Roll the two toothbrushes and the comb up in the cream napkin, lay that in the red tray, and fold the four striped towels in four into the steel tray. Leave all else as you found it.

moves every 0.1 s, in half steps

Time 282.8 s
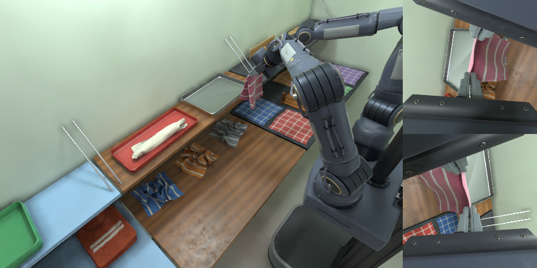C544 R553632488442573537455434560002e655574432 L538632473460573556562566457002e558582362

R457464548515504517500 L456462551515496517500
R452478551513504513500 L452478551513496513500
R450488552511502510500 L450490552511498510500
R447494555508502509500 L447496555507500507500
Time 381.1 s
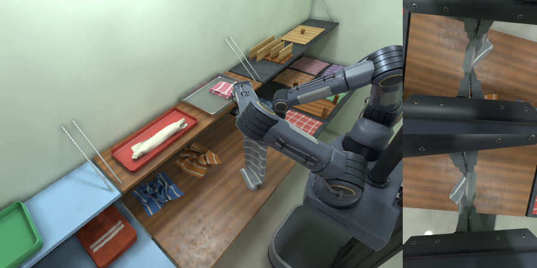C544 R552692428486598510557500582004e621592395 L535692440514598490443500418002e525611370

R542532537500504500500 L543530539500504500500
R542532537500506500500 L543530539500504500500
R541530536 L543532539501504502500
R541532536500504500500 L543534539501504502500
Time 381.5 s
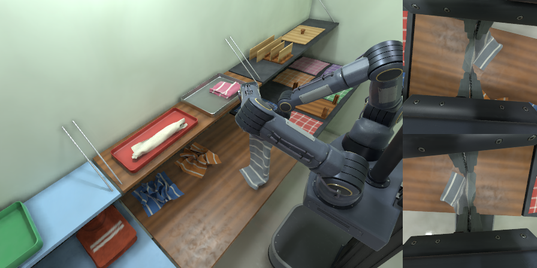C544 R559698435486598510559500581004e621590400 L543698447514598489441500419002e526615380

R539534537500504500500 L541534538500504500500
R537536536500504500500 L538534538502504499500
R534536535500504500500 L537536536500504500500
R536536534500504500500 L536536534501504502500
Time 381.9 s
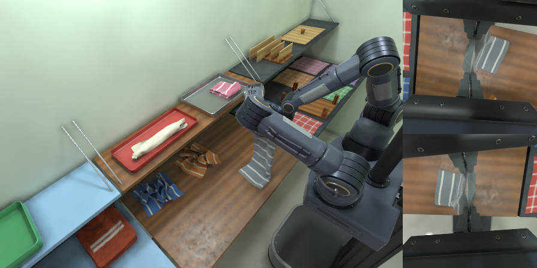C544 R567706443487599511561500579004e618590406 L551706456514598489438500421002e527620389

R535536533500504500500 L536536534500504500500
R532538532500506500500 L533538534500504500500
R531540530 L531540535500504500500
R531540530500504500500 L532540532503504501500
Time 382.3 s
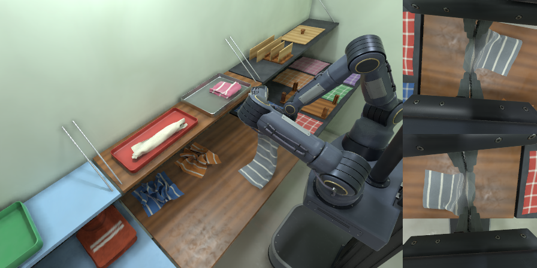C544 R574715450487599511564500577004e614591414 L557714463514598488436500423002e530626399

R531540530501504502500 L532540532503504501500
R528540530501504502500 L530540533500504500500
R528540530500504500500 L530540533500504500500
R528542530500504500500 L529542531500504500500e517542539
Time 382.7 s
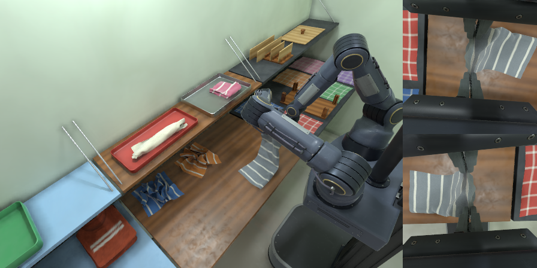C544 R579723456487598512566500575004e610593425 L564723470513598488434500425002e534632407

R526542531500504500500 L529542531
R526544533 L528544534501502502500
R525546536500504500500 L526546538501504502500
R523546537 L524548539
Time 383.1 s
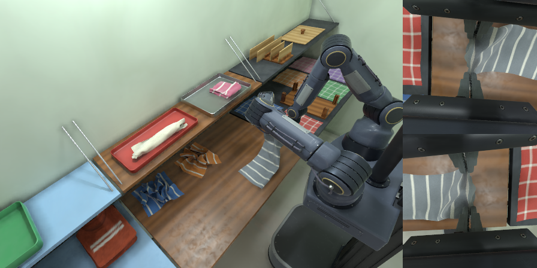C544 R584733463487598512568500574004e606598439 L569733477513598488432500426002e539641415

R522546538 L523548540502502499500
R519546538500502500500 L522546538502502499500
R516542533500504500500 L516540533
R514538526 L514538526501502502500
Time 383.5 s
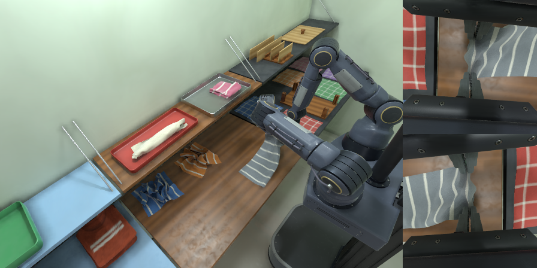C544 R588742471488599512569500572004e604606454 L573742485513598488432500427002e546650423

R514534522498500504500 L512534523498504504500
R510530520494500506500 L512530519496504505500
R510530520493500507500 L512530519494502506500
R510528515493498507500 L510528515494502509500
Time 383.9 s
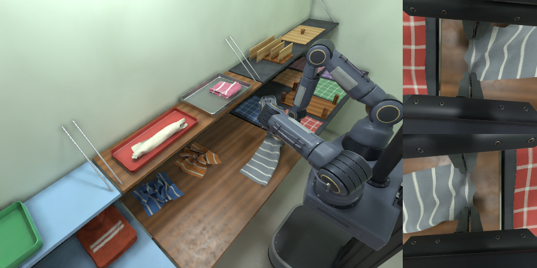C544 R590749475484598508568505573004e607613469 L575749489509598484430495428002e554657428

R510524513493498507500 L508526514493502507500
R507522512494498506500 L507522512493502507500
R504522510493498507500 L505522508494502506500
R501518506493498507500 L503516505495502508500
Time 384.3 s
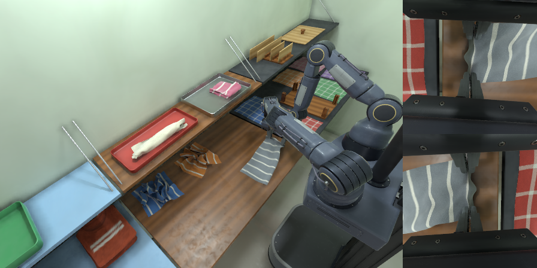C544 R591754478479598503567512573004e614619481 L576754492504598479430488430002e564664432

R502508503496500505500 L501510502
R502502499
hold
hold
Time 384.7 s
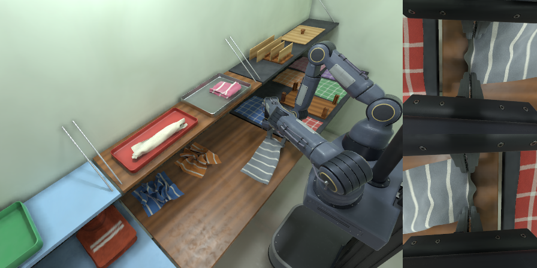C544 R591755478478598502567514573004e617621485 L576755492503598478430487430002e567666433

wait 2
L500498496
R498498497
hold
L500498496
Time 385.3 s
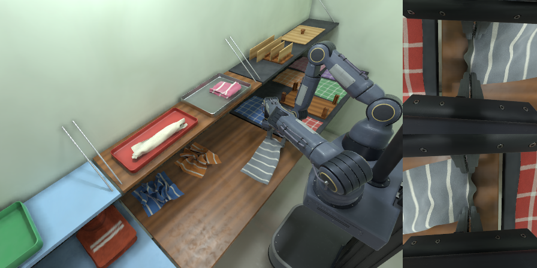C544 R591755478478598502567514573004e617621485 L576755492503598478430487430002e566666433

hold
hold
hold
R501500497500500500510 L502498499500500500512
R502500499500500500525 L502500499500500500526
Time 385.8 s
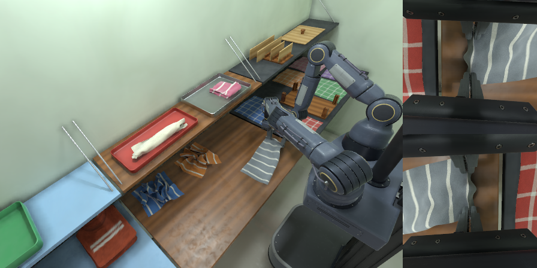C544 R591755478478598502567514573004e617621485 L576755492503598478430487430002e566666433

L502500499
R503498501 L502498499500498500518
R503490501503500498500 L502490499502496499500
R503482501505498497508 L502480499504496495500
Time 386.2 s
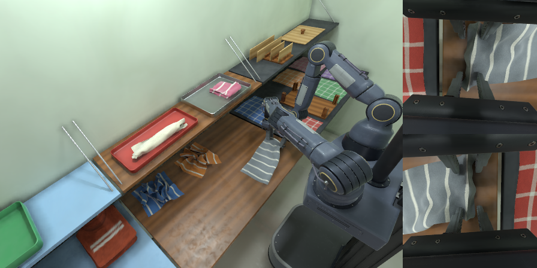C544 R592755478479598502567513573029e617620485 L577755492503598479431487429029e567666433

R502472499507496496500 L499472498506494494500
R504472500504494495500 L501472497507492496500
R506474501502488496500 L497474495506484499500
R503482505500480496500 L494480490506478501500
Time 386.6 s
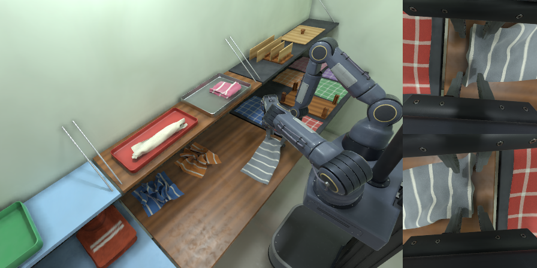C544 R592750479481598504563509577030e615615479 L576750492507598483435492424029e560660431

R501484506500474496500 L487484482504474502500e459478481
R501484509498472497500 L480484475504472502500
R503484508498474497500 L474484469504470502500
R502486511498474497500 L471484464504472502500
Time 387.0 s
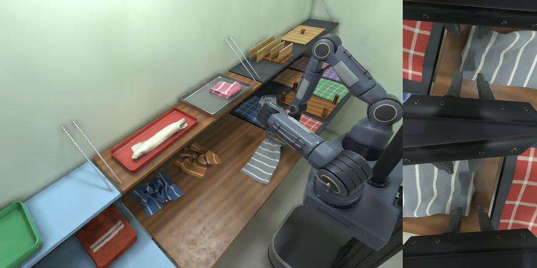C544 R593747481483599499548509587030e617612478 L573747488508599488451493413029e551654427

R499488510498474497500 L466486460506472501500
R500488512498474497500 L462488458507472503500
R497488511497472495500 L460488452505472504500
R497490511500474496500 L462490451504472502500
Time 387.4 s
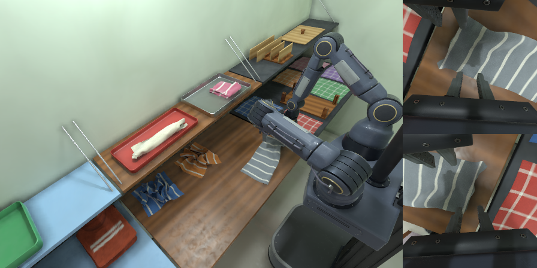C544 R592744483487599495531509595030e619610479 L565744480508599493470496405029e542646419

R496492512500474496500e495502496 L460492452504472502500
R495494510498474497500e496504498 L460494454504472502500
R494494509498474497500 L464494457504472502500
R495496508498474497500 L466496460504472502500
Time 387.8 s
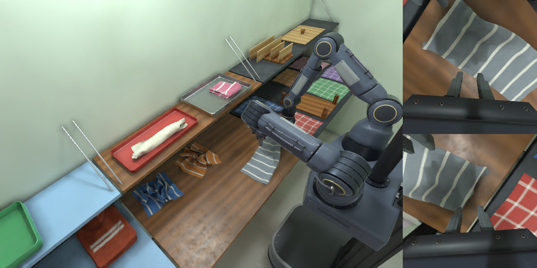C544 R591743486491599491513510599030e619610478 L557743471508600498490499401029e534639410

R493498507498472497500 L468496461504472502500
R493500507501470497500 L471498461501472502500
R491498508501470497500 L471498461499470503500
R491498508501470497500 L474500462498470504500
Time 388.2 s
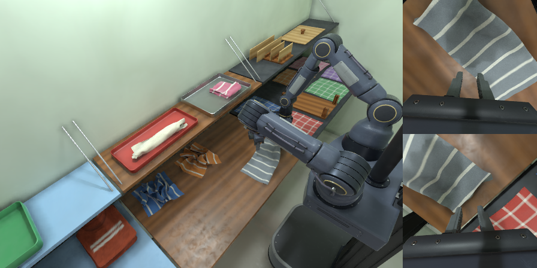C544 R590743488495599489492510599030e618612479 L550743463506600501510500401029e531634404

R491500508501470497500 L474500462499472503500e485488476
R489500509501468497500 L473500460498472501500
R489500509501470497500 L473500460498472501500
R489500509501470497500 L476500461499472503500
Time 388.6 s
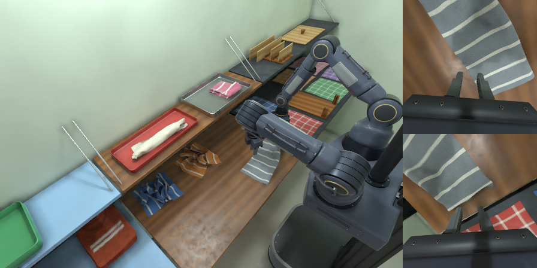C544 R587743490500599489471511595030e616614480 L544743455504600501531499405029e528631399

R489500509502470499500 L477500463499470503500
R487502510502470499500 L475500459499470503500
R487504510501470497500 L475502459498472501500
R486502511501470497500 L475502459499472503500
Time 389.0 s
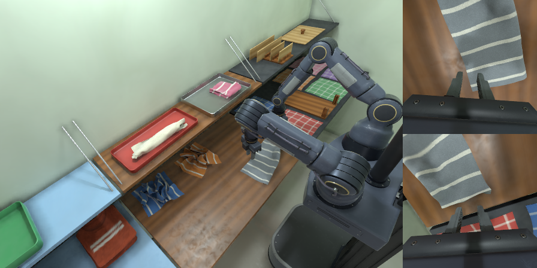C544 R585744492504599490451511587030e615616480 L539744448503600501550500413029e527627395

R487502510499470498500 L476504458498470504500
R487504510499470498500 L479504459499470503500
R486506511501470497500 L476506458498472501500
R485506510502472499500 L478506462498474501500
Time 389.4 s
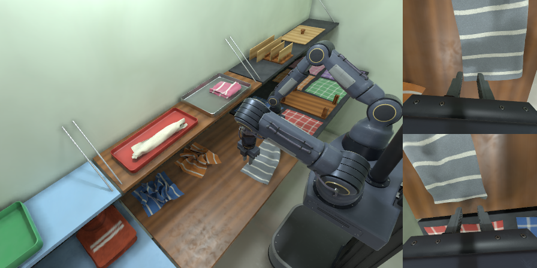C544 R582745495507599490434512574030e614619481 L534745439501600501567500426029e526624392

R490504504502482499500 L487504475498482501500
R498500501 L498500489
hold
hold
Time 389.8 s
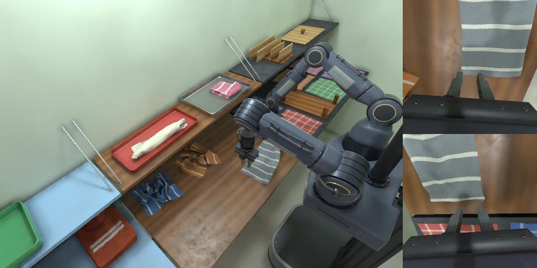C544 R580746495509599492428512569030e613621481 L532745436500600500573500431029e526623390

hold
hold
hold
L503498501
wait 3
R503518498 L499512498
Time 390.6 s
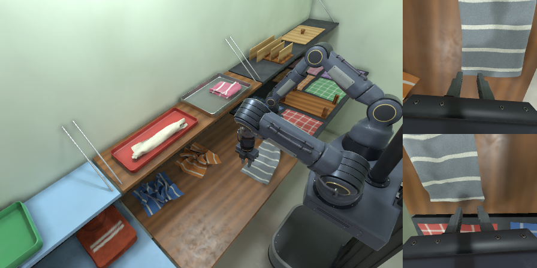C544 R580745495509599492428512569030e613621481 L532745436500600500572500431029e526623391

R505538497499500498500 L498526497
R505546497 L497528495
R503536498497500499500 L498518497
R503526498 L501506497501500502500
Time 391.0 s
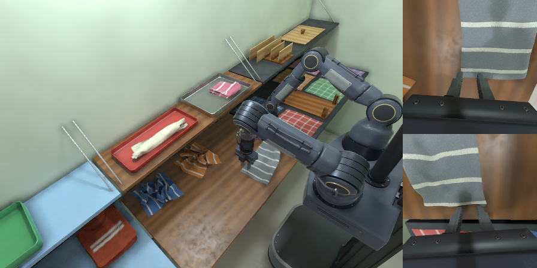C544 R581753495510599491428513569030e611627483 L532750436500600500572499431029e525626392

R502522496
R500516496 L502498499
R499510498
R501504502500498500500
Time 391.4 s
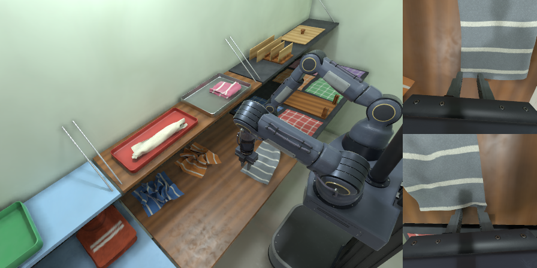C544 R581757495509599490428513569030e610630484 L532750436500600500572500431029e526626393

R504502507500496500500
R506502513500494500500
R506502517
R506502520501496497500
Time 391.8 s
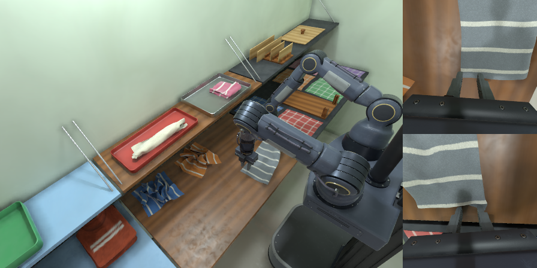C544 R581757497509599491426513566030e611630485 L532750436500600500572500431029e526626393

R503502520501494497500
R497502518
R493502519500496500500
R488502519500496500500
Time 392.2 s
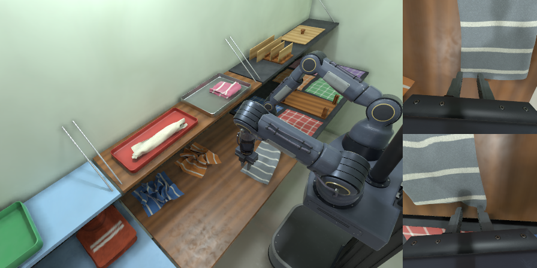C544 R580757501510599491424514564030e611632486 L532750436500600500572500431029e526626393

R487502520500494500500
R487502517500494500500
R491502513500496500500
R493494504502496503500
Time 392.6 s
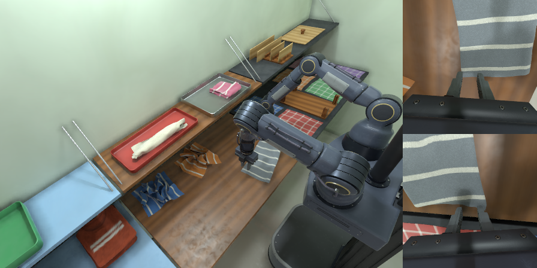C544 R578757504510599491422514561030e611635487 L532750436500600500572500431029e526626393

R494484499505496504500
R494470494507498507500
R494462494507498507500
R497472495503498505500
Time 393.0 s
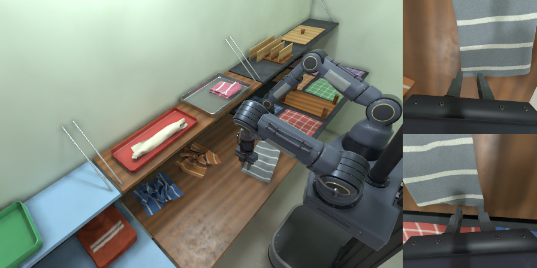C544 R576752504506600495420508560030e612629485 L532750436500600500572500431029e526626393

hold
hold
hold
R491506496502502503497 L502508499500492500500
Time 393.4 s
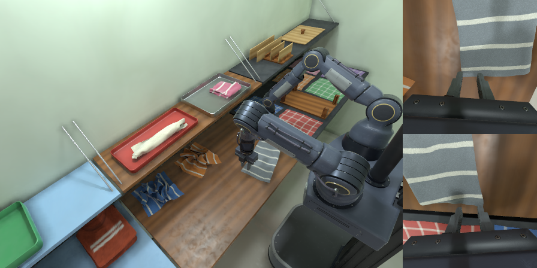C544 R576751504505600496420507560030e613628485 L532750436500600500573500431029e526626393

R481514493504502507496 L503518498500484500500
R481520493507502507500 L503522498500482500500
R487518494507502507500 L503520498500482500500
R495516496 L502516499e496518505
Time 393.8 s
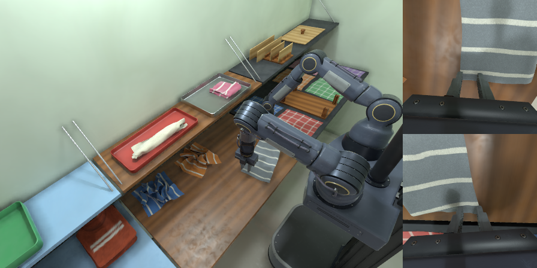C544 R572755503501600500421500561026e610630484 L532755436500600500581500441029e526629395

R499516498 L502514499
R500516500 L501514497
R499514498 L502512499
L502508499
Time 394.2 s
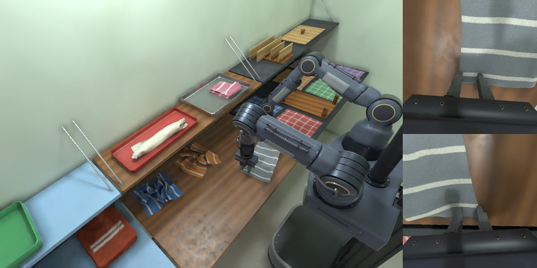C544 R572758503500600500421500561026e609632484 L532758436500600500581500441029e526631396

hold
R502504499
hold
R502504499500500500493 L502502499500498500493
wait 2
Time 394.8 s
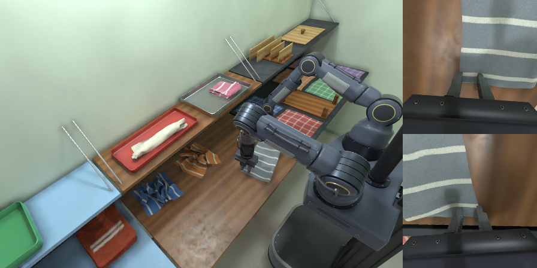C544 R572758503500600500421500561026e609632484 L532758436500600500581500442023e526632396

L502502499500500500493
R502504496500500500493
L502502499500500500494
R503504498500500500495
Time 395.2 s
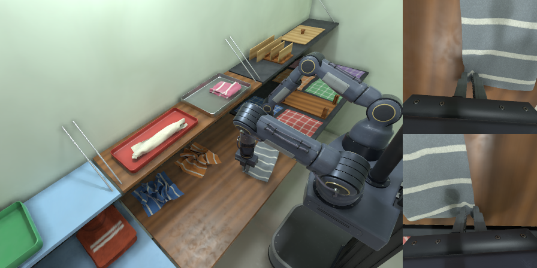C544 R572758503500600500421500561013e609632484 L532758436500600500581500442010e526632396

L501502497500500500497
R503504498498500501497
L501502497500500500497
R503504498500500500497
